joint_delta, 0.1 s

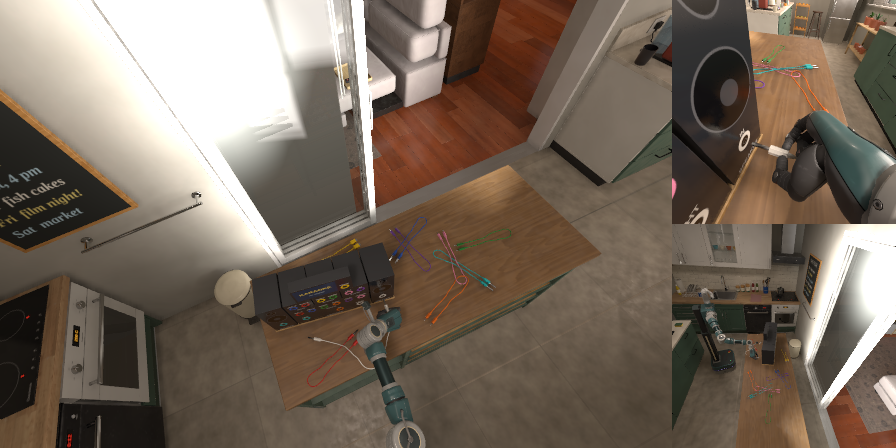R joints 33 69 -30 59 -152 66 -61, 501 -746 909, 46 -22 -86, -42 -91 0, 2, tips 18 34 106, 18 57 108, 6 46 62, -10 43 56, -22 42 51. Torso joints 708. Base. Camera 232 -494 2213, 49 -23 -84, -61 -78 -14

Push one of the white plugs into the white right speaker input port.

R507497499497498503496498t501506497i502493496m500500500r500500500l500500500 B500500500
